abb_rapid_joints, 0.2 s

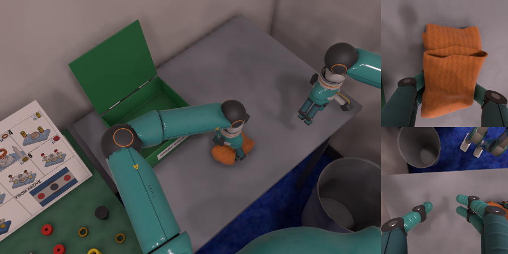R joints 116 74 -63 107 105 -100 -57, 487 -200 151, 0 2 -100, -49 87 2, 41, tips 0 -29 145, 12 28 146, -12 28 147. L joints 128 51 -95 106 -81 74 -65, 478 53 18, 3 1 -100, -82 -57 -3, 24, tips 0 29 146, 12 -11 147, -12 -12 147. Torso joints 354. Base. Camera 4 190 1042, 49 -3 -87, -17 -98 -6
T_ROB_R: MoveAbsJ [116.3,73.9,-63.2,107.2,105.3,-100.3,-56.8], vmax, fine, tool0;
T_ROB_R: g_MoveTo 40.6;
T_ROB_R: Set_thumb [0.0,-29.5,145.3];
T_ROB_R: Set_index [11.5,28.4,146.4];
T_ROB_R: Set_middle [-11.5,28.2,146.6];
T_ROB_L: MoveAbsJ [128.0,50.5,-95.1,106.3,-81.1,73.6,-64.6], vmax, fine, tool0;
T_ROB_L: g_MoveTo 23.8;
T_ROB_L: Set_thumb [0.0,29.3,145.6];
T_ROB_L: Set_index [11.5,-11.1,147.3];
T_ROB_L: Set_middle [-11.5,-12.1,147.3];
Set_torso [354.3];
Set_base [0.0,0.0,0.0];

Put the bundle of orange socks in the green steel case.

T_ROB_R: g_MoveTo 40.4;
T_ROB_R: Set_thumb [0.0,-30.1,145.1];
T_ROB_R: Set_index [11.5,28.6,146.3];
T_ROB_R: Set_middle [-11.5,28.3,146.6];
T_ROB_L: MoveAbsJ [128.1,50.6,-95.2,106.4,-81.3,73.6,-64.4], vmax, fine, tool0;
T_ROB_L: g_MoveTo 4.1;
T_ROB_L: Set_thumb [0.0,24.2,145.6];
T_ROB_L: Set_index [11.5,-4.6,146.8];
T_ROB_L: Set_middle [-11.5,-6.0,146.7];
